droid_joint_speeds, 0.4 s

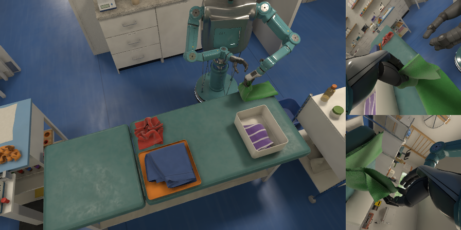R joints 51 14 -110 113 -55 -68 21, 367 101 885, 98 10 -18, -6 98 19, 40, tips 15 20 124, 21 74 125, 4 74 125. L joints 62 45 -67 100 82 -59 -30, 477 141 857, 0 3 -100, -27 96 2, 0, tips 13 -40 123, 21 -53 124, 4 -56 126. Torso joints 292. Base. Camera 1637 -316 2253, -54 -6 -84, -1 100 -7

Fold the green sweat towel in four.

[-0.03, 0.01, 0.00, 0.02, -0.04, -0.02, 0.03, 0.59, 0.000, 0.000, 0.000, 0.000, 0.000, 0.000, 0.000, 0.000, 0.000, 0.00, 0.00, 0.00, 0.00, 0.00, 0.00, 0.00, 1.00, 0.000, 0.000, 0.000, 0.000, 0.000, 0.000, 0.000, 0.000, 0.000, 0.000, 0.000, 0.000, 0.000]
